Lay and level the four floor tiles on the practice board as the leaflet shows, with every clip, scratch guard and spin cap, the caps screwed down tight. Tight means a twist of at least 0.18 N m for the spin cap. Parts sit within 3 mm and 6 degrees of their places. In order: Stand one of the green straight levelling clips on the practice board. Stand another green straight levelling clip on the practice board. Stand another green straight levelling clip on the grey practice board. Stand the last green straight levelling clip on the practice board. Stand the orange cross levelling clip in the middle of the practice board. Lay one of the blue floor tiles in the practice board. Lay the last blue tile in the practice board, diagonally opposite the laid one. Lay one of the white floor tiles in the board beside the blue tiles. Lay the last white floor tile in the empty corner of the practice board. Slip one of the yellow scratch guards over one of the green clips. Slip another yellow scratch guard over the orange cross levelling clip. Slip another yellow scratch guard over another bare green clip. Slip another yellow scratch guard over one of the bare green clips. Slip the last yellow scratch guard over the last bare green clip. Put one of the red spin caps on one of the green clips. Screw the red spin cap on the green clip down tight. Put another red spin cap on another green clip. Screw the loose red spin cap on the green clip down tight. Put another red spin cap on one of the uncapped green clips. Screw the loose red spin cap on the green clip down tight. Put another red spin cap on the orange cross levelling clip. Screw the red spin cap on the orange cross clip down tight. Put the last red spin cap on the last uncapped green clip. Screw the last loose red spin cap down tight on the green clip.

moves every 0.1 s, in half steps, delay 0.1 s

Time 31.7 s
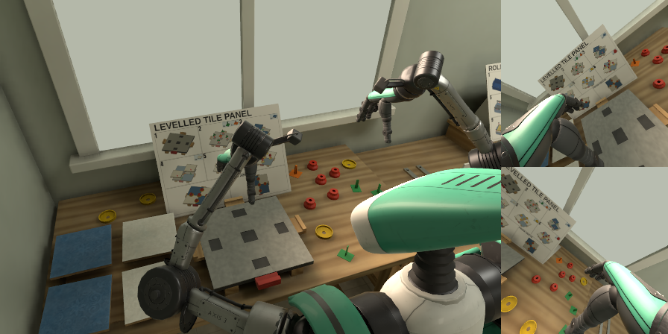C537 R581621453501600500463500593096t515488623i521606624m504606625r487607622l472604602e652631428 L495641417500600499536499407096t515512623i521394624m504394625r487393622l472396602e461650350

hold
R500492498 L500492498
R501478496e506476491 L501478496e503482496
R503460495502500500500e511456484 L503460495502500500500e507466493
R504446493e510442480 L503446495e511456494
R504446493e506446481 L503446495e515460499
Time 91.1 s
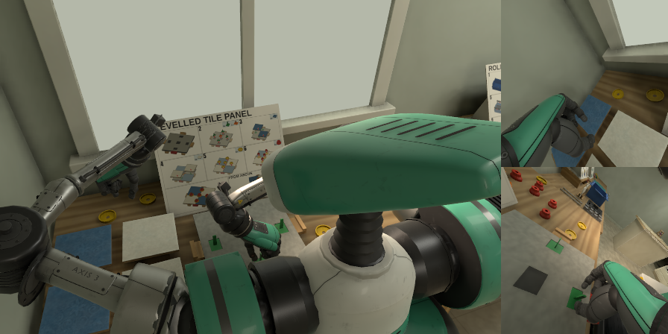C537 R508680396498600499598502519014t515526625i515568626m506543574r490540566l478539559e559611417 L420647415500600500599500485015t515474624i515432625m506456574r490460566l479461559e417598330

R502450498500500502500e505442493
R500460500e502450490
R500478500e501472494
Re499486496
hold
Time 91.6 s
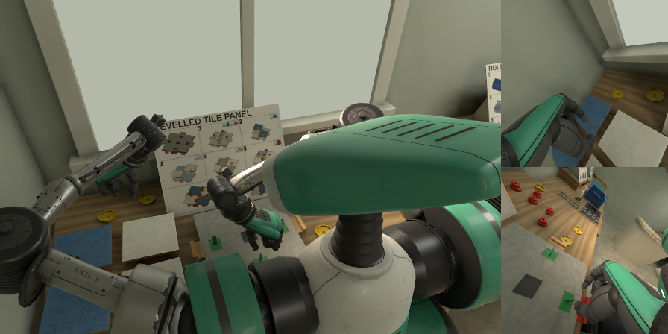C537 R509671396497600498598503519014t515526625i515568626m506543574r490540566l478539559e560600416 L420647415500600500599500485015t515474624i515432625m506456574r490460566l479461559e417598330

hold
hold
Rt500496501i500505501m500500504
Rt500484502i500515502m499505523
Rt500472501i503528501m499528544
Rt501470499i506530498m500552544
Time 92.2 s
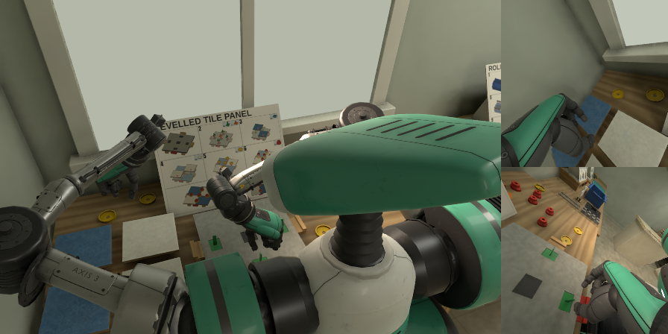C537 R509671396497600498598503519030t515517626i516579628m505544589r490540566l478539559e560600415 L420647415500600500599500485015t515474624i515432625m506456574r490460566l479461559e417598330

Rt501476496i505521496m501552526
Ri503510497m501537507
Ri503506498m501518500
hold
Ri502504499
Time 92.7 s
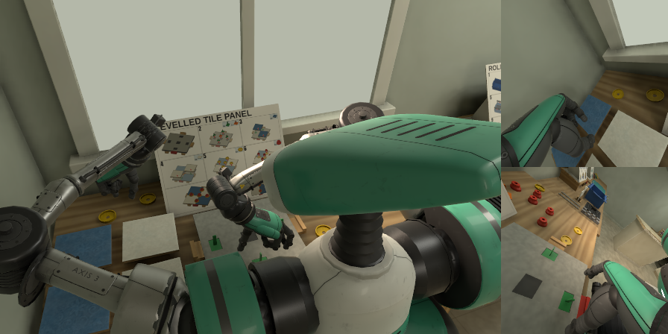C537 R509671396497600498598503519096t516488623i522603625m506605625r490540566l478539559e560600415 L420647415500600500599500485015t515474624i515432625m506456574r490460566l479461559e417598330

hold
hold
R508500510500510500500t500508502i500497501m500497500e506486499
R518500520500520500500t500514502i500491501m500491500e516480503
R526502532500530500500t499516501i500488501m500488500e529482506
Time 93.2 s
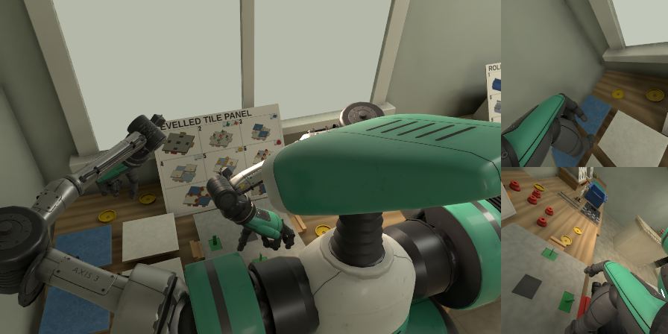C537 R510671397497600499599503514096t516492624i523604625m506605625r490540566l478539559e561598416 L420647415500600500599500485015t515474624i515432625m506456574r490460566l479461559e417597330

R533504539500536500500t499512500i500489500m500488500e538494514
R535502542500540500500t500510500i500490500m500488500e544504517
R535502542500540500500t500512500i500489500m500488500
R535504542500540500500t500514500i500489500m500488500
R535504542500540500500t500512500i500489500m500488500
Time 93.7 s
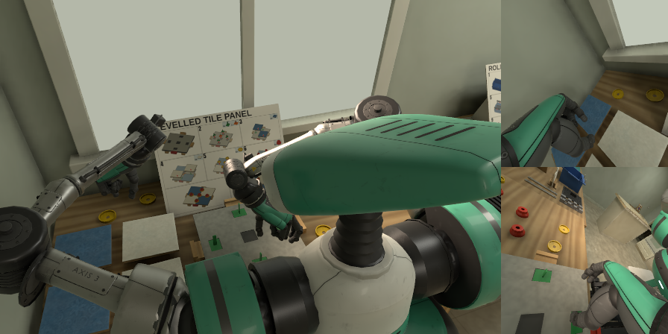C537 R518672407497600500598503481057t515512625i523585626m506585625r490540566l478539559e572598420 L420647415500600500599500485015t515474624i515432625m506456574r490460566l479461559e417598330

R535504542500540498500t500509500i500489500m500488500
R535502542500540498500t500508500i500488500m500488500
R535502542500540500500t500502499i500498499m500498499
R537504542500540500500i500498500m500499500
R537504542500540500500t500499500i500498500m500499500
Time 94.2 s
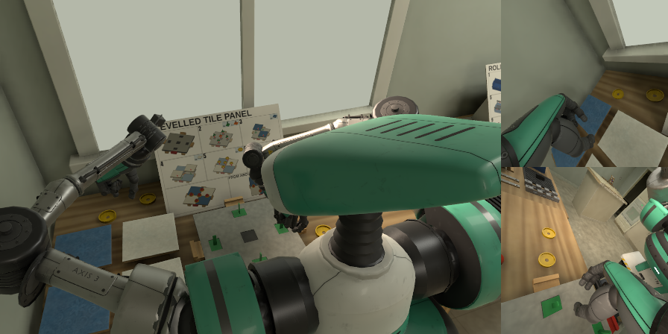C537 R527673418497600501585503447032t515525624i523571625m506571625r490540566l478539559e584600422 L420647415500600500599500485015t515474624i515432625m506456574r490460566l479461559e417598330

R535502542500538500500t500505500i500495500m500496500r500501499l501500499
R535502542500538500500t500500501i500498500m500498500r500500501l501500500
R535504542500540500500t500501500i500499500
R535504542500540500500t500504499i500496499m500497499r500500499l500500499
R535504540500540500500t500501500i500499500m500499500r500501500l500500501e535504499
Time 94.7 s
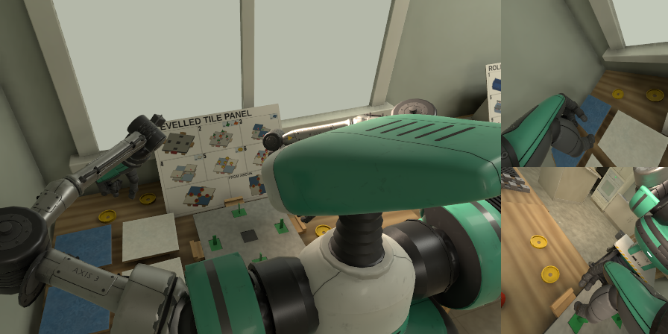C537 R536674430498600502560503420028t515525624i523568625m506569625r490540566l479539559e595603423 L420647415500600500599500485015t515474624i515432625m506456574r490460566l479461559e417598330

R535502542500540500500e531502498
R535502542500540500500r500500501l500500501e531504498
R535504542500538500500
R535504542500538500500
R535500542500540500500
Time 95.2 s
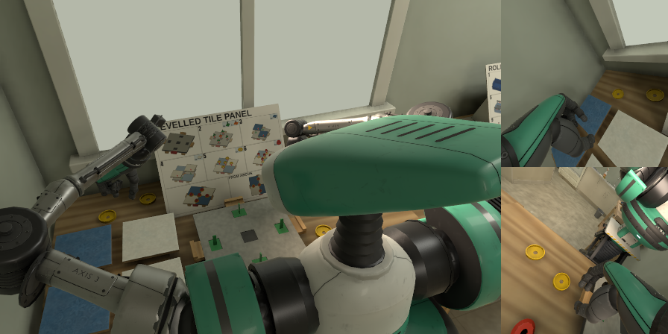C537 R545676441499600502528502404026t515526625i523567625m506567625r490540566l479539560e603604422 L420647415500600500599500485015t515474624i515432625m506456574r490460566l479461559e417598330

R535504540500540500500
R535504540500540500500
R535502542500540500500
R535502542500540500500
R535504542500538500500
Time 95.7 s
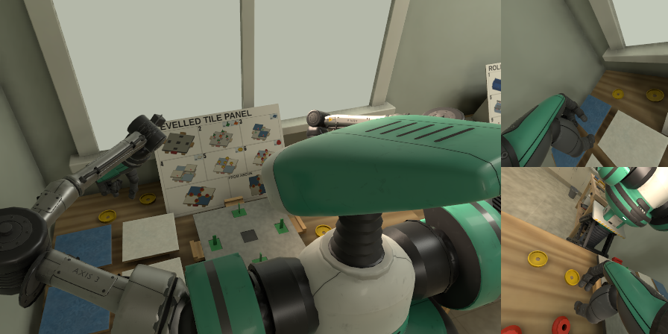C537 R554676452500600502491502400026t515526625i523567625m506567625r490540566l479539560e610607421 L420647415500600500599500485015t515474624i515432625m506456574r490460566l479461559e417598330

R533504541500540500500
R529504540500540500500
R522502541500540500500
R516502540500538500500
R509502538502538500500
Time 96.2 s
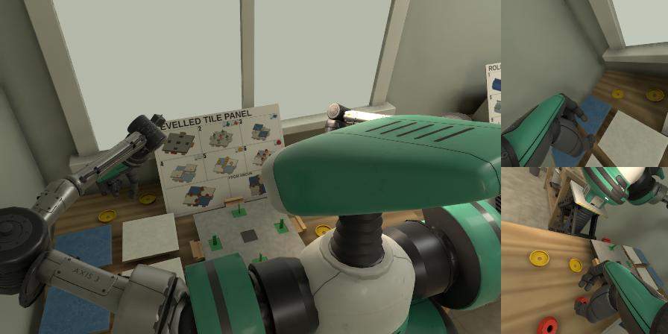C537 R561677462501600501456501410026t515526625i523567625m506567625r490540566l479539560e614610421 L421647415500600500599500485015t515474624i515432625m506456574r490460566l479461559e417598330

R503504537502540500500
R495502538500540500500
R491502537500540502500
R483504535502540502500
R479504535502540500500
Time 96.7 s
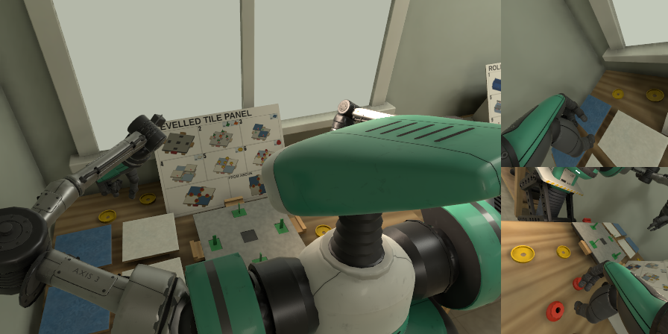C537 R560678472501600500427501432026t515526625i523567625m506567625r490540566l479539560e613612421 L420647415500600500599500485015t515474624i515432625m506456574r490460566l479461559e417598330

R477502534500538500500
R476502536500540500500
R476502536502540500500
R479502535502540502500
R479502535502540502500
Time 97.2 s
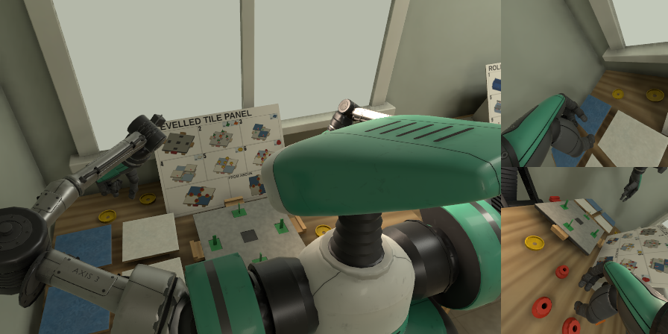C537 R554679482501600500407501462026t515526625i523567625m506567625r490540566l479539560e610613422 L420647415500600500599500485015t515474624i515432625m506456574r490460566l479461559e417598330

R479504535502540500500
R476504536502538500500
R476502536500538500500
R476502536500540500500
R477502534502540500500
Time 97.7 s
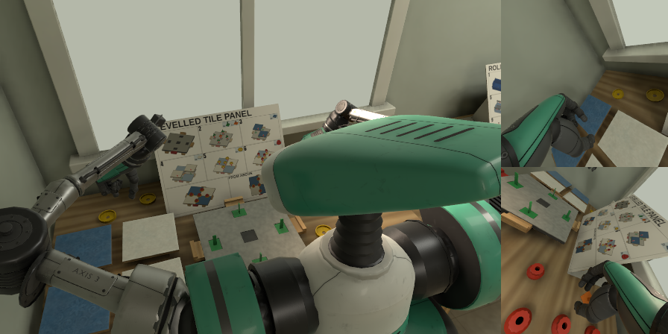C537 R548680491501600499400501497026t515526625i523567625m506567625r490540566l479539560e607614423 L420647415500600500599500485015t515474624i515432625m506456574r490460566l479461559e417598330

R479502535502540500500
R479502535502540502500
R476502536502540502500
R479502535502538500500
R480500529502532500500
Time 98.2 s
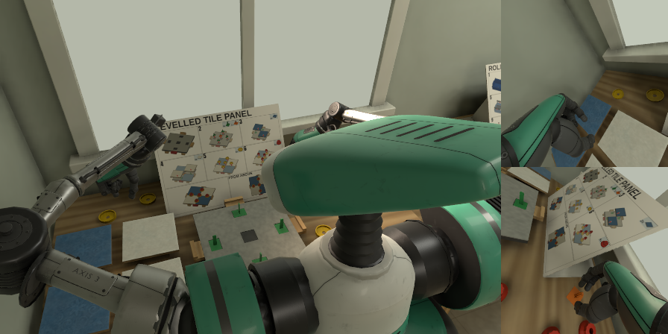C537 R542682501500600499406500534026t515526625i523567625m506567625r490540566l479539560e602613424 L421647415500600500599500485015t515474624i515432625m506456574r490460566l479461559e417598330

R486500522502524500500
R491500513502514500500
hold
hold
hold
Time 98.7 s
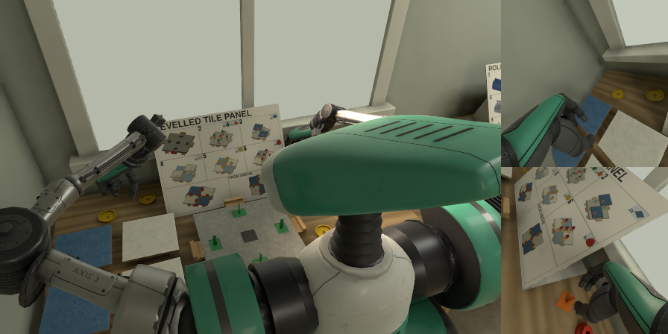C537 R539682504500600500412500547026t515526625i523567625m506567625r490540566l479539560e600612424 L420647415500600500599500485015t515474624i515432625m506456574r490460566l479461559e417598330

R500518498
R501536496
R501546496498500500500
R500544498
R500542498
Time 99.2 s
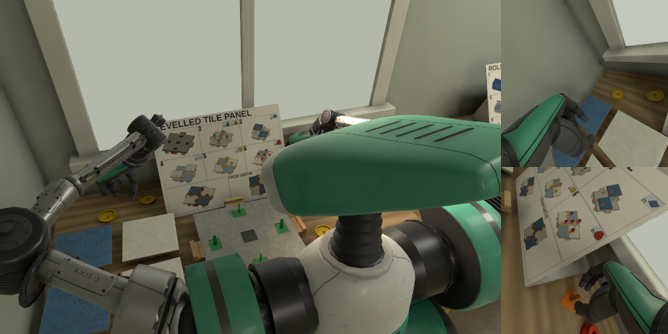C537 R540689504500600500412500547026t515526625i523567625m506567625r490540566l479539560e599617424 L420647415500600500599500485015t515474624i515432625m506456574r490460566l479461559e417598330

R500536498
R500520500
hold
hold
hold
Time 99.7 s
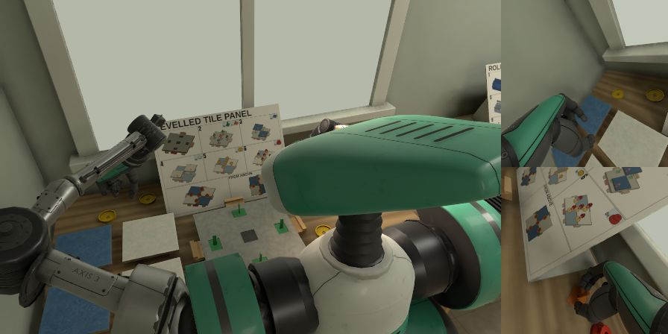C537 R539695504500600500412500547026t515526625i523567625m506567625r490540566l479539560e598620425 L420647415500600500599500485015t515474624i515432625m506456574r490460566l479461559e417598330

Rt500506500i500495500m500495500
hold
Rt500506500i500495500m500495500
Rt500505500i500495500m500495500
Rt500505500i500495500m500495500
Rt500505500i500494500m500495500
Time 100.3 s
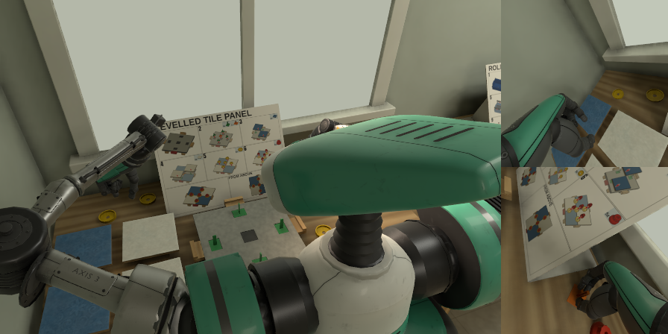C537 R539695504500600500412500547010t515535625i523559626m506560625r490540566l479539560e598620425 L420647415500600500599500485015t515474624i515432625m506456574r490460566l479461559e417598330

Rt500505500i500494500m500495500
Rt500505500i500494500m500495500
Ri500495500m500495500
Rt500504498i500498499m500499499
Rt501507497i499497498m500498498r500500497l500500498
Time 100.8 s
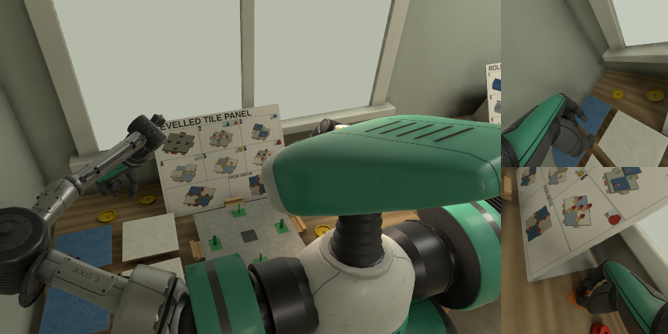C537 R539695504500600500412500547001t515538625i524553626m506555626r490540566l479539560e598620425 L420647415500600500599500485015t515474624i515432625m506456574r490460566l479461559e417598330

Ri499498498
Rt501508498i499496499m500495499r500500497l501500497
Rr500500497
Rl501501498
Rr500500497l500500498
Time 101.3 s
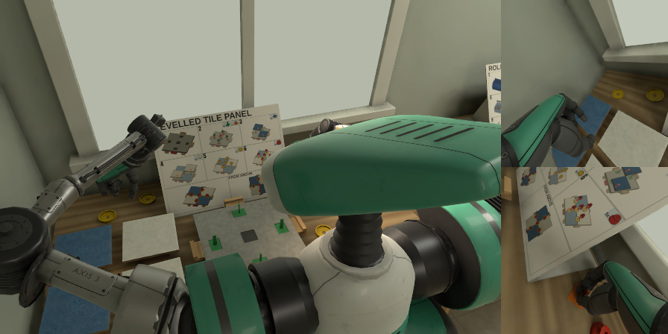C537 R539695504500600500412500547000t516539625i524553626m507555626r490540562l479539556e598620425 L420647415500600500599500485015t515474624i515432625m506456574r490460566l479461559e417598330

hold
Rt500508498r499501498l500501498
R500486500e498486498
R500462500
R505444485
R517442454e566442487
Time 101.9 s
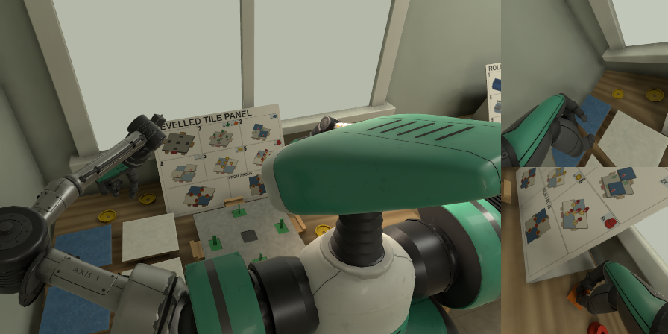C537 R539690504500600500412500547000t516539625i524553626m507555626r490541559l479541554e600614424 L420647415500600500599500485015t515474624i515432625m506456574r490460566l479461559e417598330

R529454428e591438473
R536476411e595446464
R532494398498498500500e592464459
R520500392498494500500e578474458
R499498392498486500500e562490465
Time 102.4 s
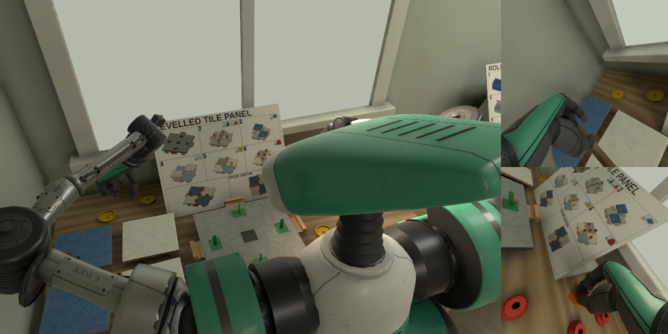C537 R547682483500600500412500547000t516539625i524553626m507555626r490541559l479541554e623601415 L421646415500600500599500485015t515474624i515432625m506456574r490460566l479461559e417597330

R478498394498480500500
R458494404498474500500
R440494413498470500500
R429494417498466500500
R424494420500466500500
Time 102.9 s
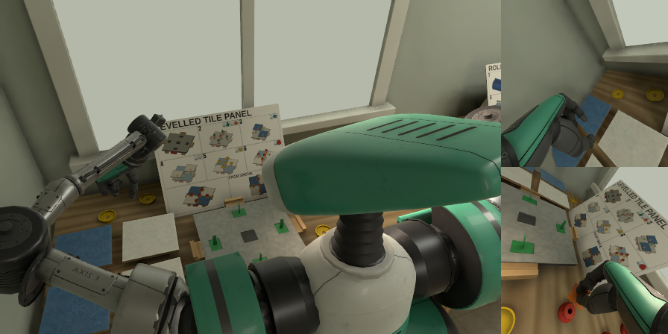C537 R538681457500600500404500527000t516539625i524553626m507555626r490541559l479541554e626599413 L421646415500600500599500485015t515474624i515432625m506456574r490460566l479461559e417598330

R422492423500464500500
R422494423498464500500m499495497
R422494423498466500500
R422492423500466502500
R422492423500466502500
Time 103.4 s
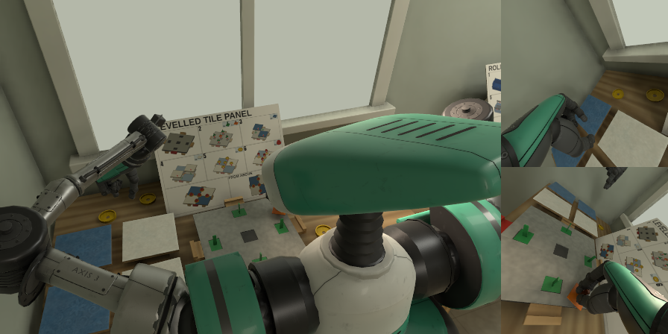C537 R518680437501600500400501496000t516539625i524552626m506555626r490541559l479541554e614598418 L421647415500600500599500485015t515474624i515432625m506456574r490460566l479461559e417597330

R423492424500466500500
R432494431500468500500
R444494444500474502500
R462496464500484502500
R483498482
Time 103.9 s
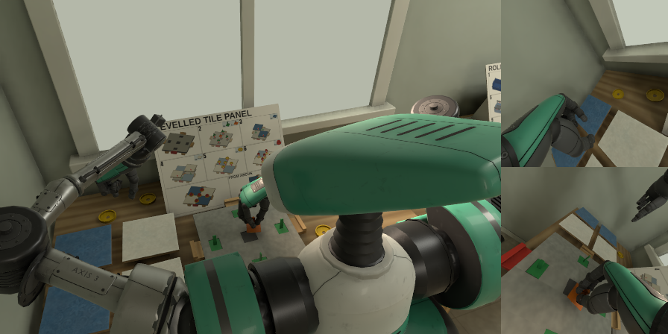C537 R500678419500600500405500469000t516539625i524552626m506555626r490541559l479541554e599599422 L420647415500600500599500485015t515474624i515432625m506456574r490460566l479461559e417598330

hold
hold
Rt499507498i499498499
hold
R502500500500498502500
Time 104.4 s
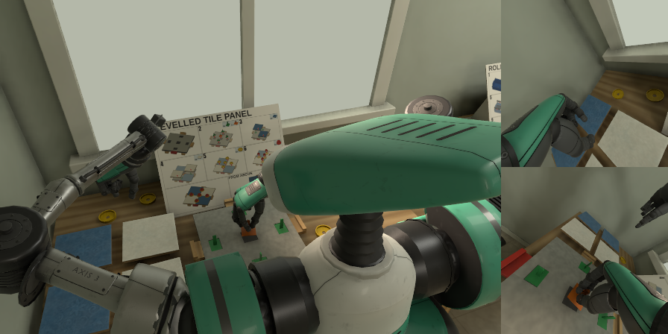C537 R499678418500600500405500467000t515539625i524552626m506555626r490541559l479541554e599599422 L421647415500600500599500485015t515474624i515432625m506456574r490460566l479461559e417598330

R502504502499492504500
R502510502499486506500
R502516502498478512500
R502520502499472514500
R502520502497474514500
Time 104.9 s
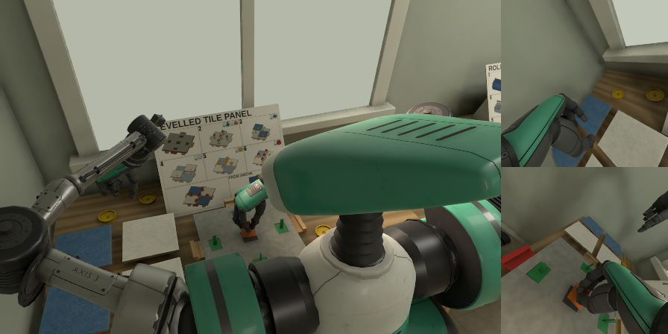C537 R499680419493600499411494456000t515539625i524553626m506555626r490541559l479541554e602609423 L420647415500600500599500485015t515474624i515432625m506456574r490460566l479461559e417598330

R502516502498480510500
R502512502499490506500
R500510500500496502500
R500510498
R502508498
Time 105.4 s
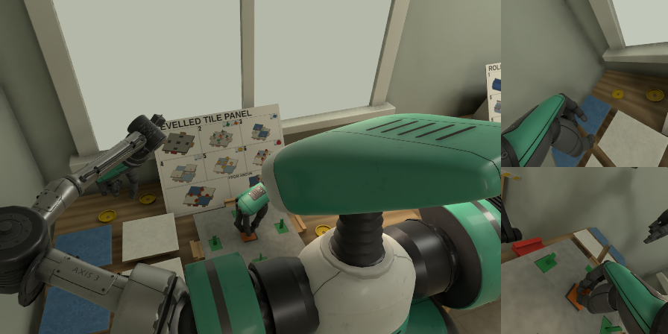C537 R499684419487599497417488445000t515539625i523552626m506554625r490541559l479541554e602615424 L420646415500600500599500485015t515474624i515432625m506456574r490460566l479461559e417597330

R505506497
R507506495
R509506496
R509506496498500498500t498507497
R505506497496500491500
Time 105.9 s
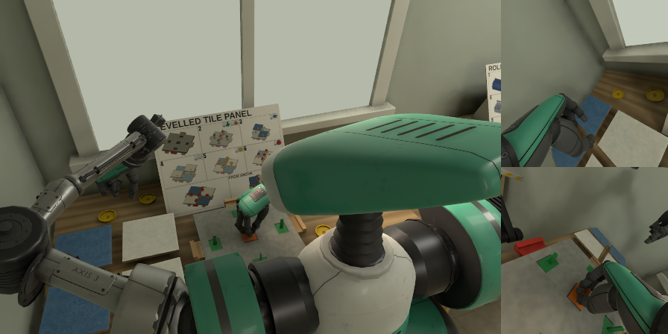C537 R500684419487599497417487445000t515540625i523552625m506555625r490541559l479541554e603615424 L420647415500600500599500485015t515474624i515432625m506456574r490460566l479461559e417598330

R498506500493500486500
hold
R500504500499500496500
hold
hold
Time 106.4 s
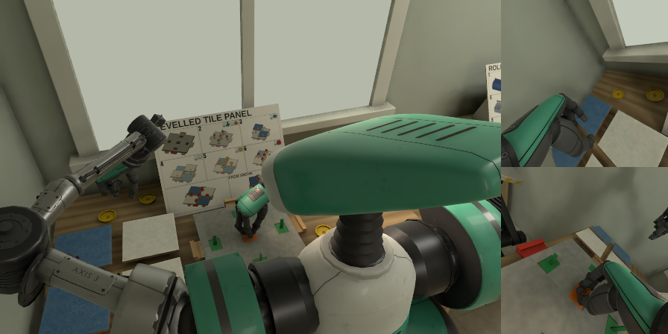C537 R500685419493600493417491445000t515540624i523552625m506555625r490541559l479541554e600614424 L420647415500600500599500485015t515474624i515432625m506456574r490460566l479461559e417598330

R500500500500500500500
hold
hold
hold
R500500500
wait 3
Rt499506498
Rt500503499i500499500m500498499
Rt500499500i500501500m500501500
hold
Rt500498500i500502500m500502500
Rt500498500i500502500m500503500
Rt500497500i500504500m500504500
Rt500492500i500511500m500510500r500500502l500500502
Rt500490500i500515500m501514500r500501503
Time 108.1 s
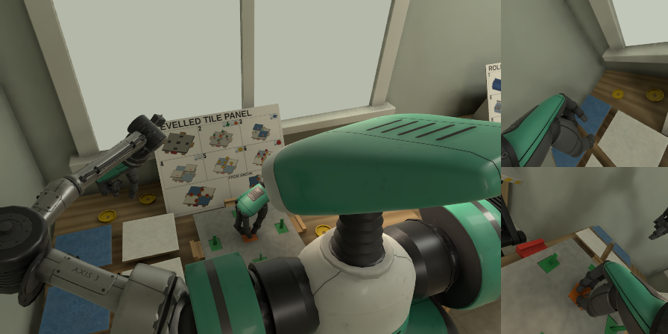C537 R500685419493600493417491445007t515536624i524556626m505559625r490541559l479541554e600614424 L420647415500600500599500485015t515474624i515432625m506456574r490460566l479461559e417598330

Ri500513499r500500504
Ri500504500m501503500l500500502
Ri500499500m500498500r500500502
Rm500497500r500500502l500500502
hold
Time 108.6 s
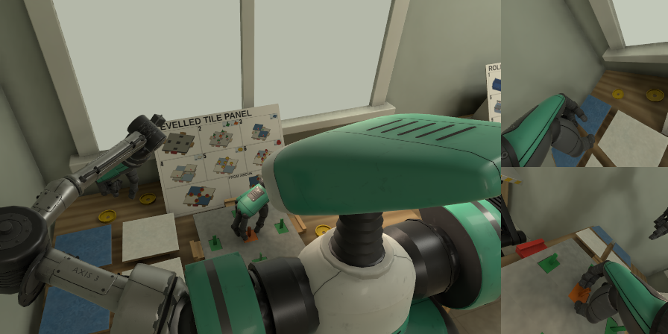C537 R500685419493600493417491445027t515527624i524568625m506569625r490541564l478541557e600614424 L420647415500600500599500485015t515474624i515432625m506456574r490460566l479461559e417598330

hold
R498492500498500498500r500499501l501499501
R496480501499500496500
R496464501499500494500
R496450501499500496500l500499501
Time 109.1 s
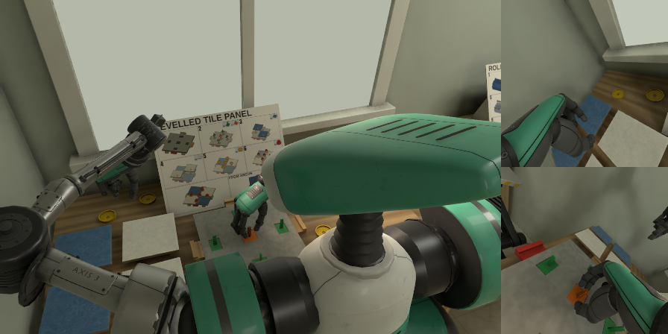C537 R500681419496600493417493445026t515526624i524568625m506568625r490540566l479540559e599612424 L420647415500600500599500485015t515474624i515432625m506456574r490460566l479461559e417598330

R498448500498500498500
R500454500
R500470500
R500486500
hold
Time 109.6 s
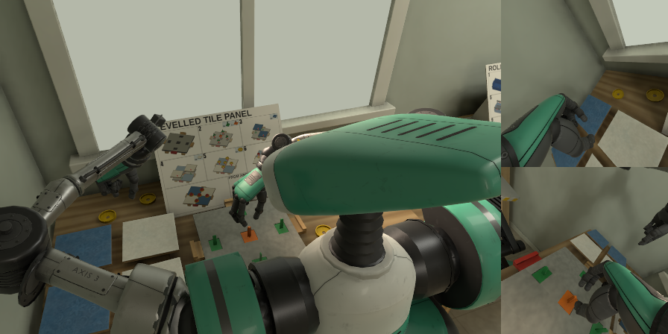C537 R499672419497600492416493445026t515526624i524568625m506568625r490540566l478539560e599607423 L421647415500600500599500485015t515474624i515432625m506456574r490460566l479461559e417598330

hold
B500500499
B500501491
B499503478
B499505463
B499506451
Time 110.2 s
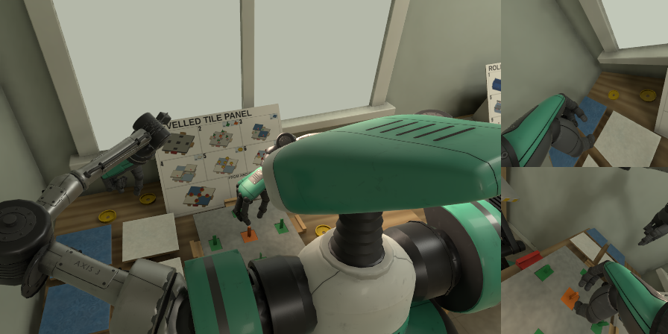C537 R504672421497600492413493451026t515526624i524568625m506568625r490540566l478539560e604607419 L425647421500600500598500479015t515474624i515432625m506456574r490460566l479461559e417598337

B499507440
B498509431
B498510426
B498509425
B498509427
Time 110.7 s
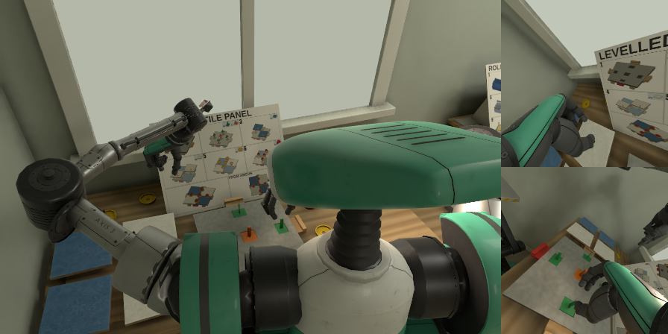C537 R525672425495600493404493473026t515526624i524568625m506568625r490540566l478539560e622607399 L449647445500600500590500456015t515474624i515432625m506456574r490460566l479461559e420597365

B498509432
B499508440
B499506451
B499504464
B499502479
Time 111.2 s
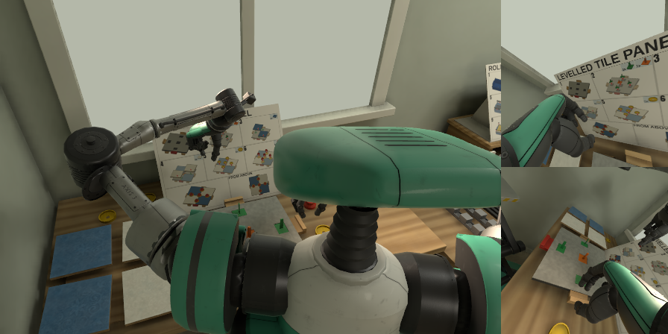C537 R542672425494600494400493493026t515526624i524568625m506568625r490540566l478539560e632607380 L472647460500600500579500439015t515474624i515432625m506456574r490460566l479461559e428597387

hold
hold
hold
hold
Li500499501m500500501
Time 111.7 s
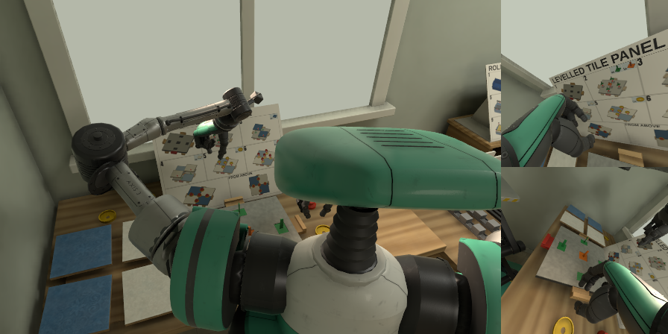C537 R544672424494600495400493494026t515526624i524568625m506568625r490540566l478539560e633607378 L473647460500600500578500437015t515474624i515432625m506456574r490460566l479461559e428598389

Lt500508502i500491502m499500509
Lt500521502i501479502m498489532
Lt500530500i504470499m498460547
Lt500530497i506476498m499447540
Li506484498m502451519
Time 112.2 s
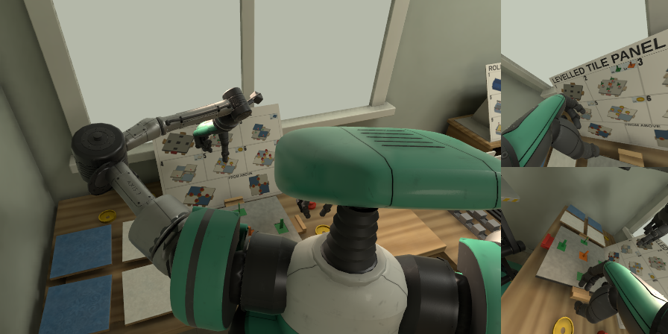C537 R544672424494600495400493494026t515526624i524568625m506568625r490540566l478539560e633607378 L473647460500600500578500438075t515503625i519402626m504423622r490460566l479461559e428598388

Li505492498m502472503
Lm502487499
hold
hold
hold
R525494507 L475506491496504497500t500491501i500503500m500505500
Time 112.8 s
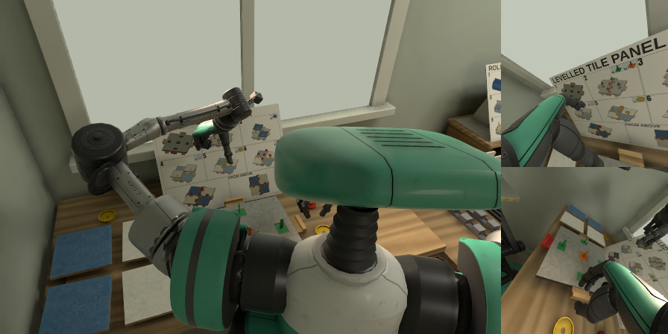C537 R544672424494600495400493494026t515526624i524568625m506568625r490540566l478539560e633607378 L473647460500600500578500438096t515512623i523397625m507394625r490460566l479461559e428598388

R552488514502500498500 L449514480493508493500t500485501i500509500m500510500
R579482524503500496500 L420522470490512488500t500485501i500509500m500512500
R595476527503500495500 L405526465489514485500t500488500m500512500
R602476531503500495500 L397528463487516485500t500487500i500507499m500512500
R604476531503500496500 L398528461484516487500t500486500i500509500m500512500
